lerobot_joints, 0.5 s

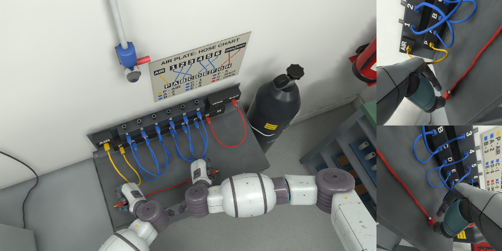R joints 60 25 -85 99 2 -104 62, 620 -89 800, 2 -59 -81, 100 -4 5, 7, tips 21 38 153, 24 77 155, 8 54 93. L joints 50 46 -71 107 -1 -86 51, 633 294 802, 6 59 -81, -100 3 -5, 7, tips 21 -39 153, 24 -78 155, 8 -55 93. Torso joints 545. Base. Camera 347 153 2059, 36 -17 -92, -37 -93 2
{"right_j1.pos": 60.4, "right_j2.pos": 25.3, "right_j3.pos": -85.3, "right_j4.pos": 99.5, "right_j5.pos": 2.5, "right_j6.pos": -104.0, "right_j7.pos": 62.3, "right_grip.pos": 6, "right_thumb_x.pos": 21.4, "right_thumb_y.pos": 38.5, "right_thumb_z.pos": 153.4, "right_index_x.pos": 23.7, "right_index_y.pos": 77.0, "right_index_z.pos": 155.1, "right_middle_x.pos": 8.2, "right_middle_y.pos": 54.2, "right_middle_z.pos": 93.1, "left_j1.pos": 49.8, "left_j2.pos": 46.2, "left_j3.pos": -70.7, "left_j4.pos": 106.6, "left_j5.pos": -1.1, "left_j6.pos": -86.1, "left_j7.pos": 50.9, "left_grip.pos": 6, "left_thumb_x.pos": 21.4, "left_thumb_y.pos": -38.8, "left_thumb_z.pos": 153.3, "left_index_x.pos": 23.6, "left_index_y.pos": -77.6, "left_index_z.pos": 154.8, "left_middle_x.pos": 8.2, "left_middle_y.pos": -54.7, "left_middle_z.pos": 93.2, "t1.pos": 545.5, "forward.pos": 0.0, "left.pos": 0.0, "turn_left.pos": 0.0}

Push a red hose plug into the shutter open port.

{"right_j1.pos": 60.0, "right_j2.pos": 25.1, "right_j3.pos": -85.4, "right_j4.pos": 98.9, "right_j5.pos": 2.1, "right_j6.pos": -103.5, "right_j7.pos": 62.6, "right_grip.pos": 6, "right_thumb_x.pos": 21.3, "right_thumb_y.pos": 38.6, "right_thumb_z.pos": 153.4, "right_index_x.pos": 22.8, "right_index_y.pos": 77.9, "right_index_z.pos": 155.0, "right_middle_x.pos": 8.1, "right_middle_y.pos": 53.8, "right_middle_z.pos": 93.3, "left_j1.pos": 49.4, "left_j2.pos": 45.8, "left_j3.pos": -71.0, "left_j4.pos": 106.0, "left_j5.pos": -1.8, "left_j6.pos": -85.4, "left_j7.pos": 51.1, "left_grip.pos": 6, "left_thumb_x.pos": 20.7, "left_thumb_y.pos": -39.2, "left_thumb_z.pos": 152.7, "left_index_x.pos": 23.5, "left_index_y.pos": -77.5, "left_index_z.pos": 154.8, "left_middle_x.pos": 8.1, "left_middle_y.pos": -54.7, "left_middle_z.pos": 93.3, "t1.pos": 545.4, "forward.pos": 0.0, "left.pos": 0.0, "turn_left.pos": 0.0}
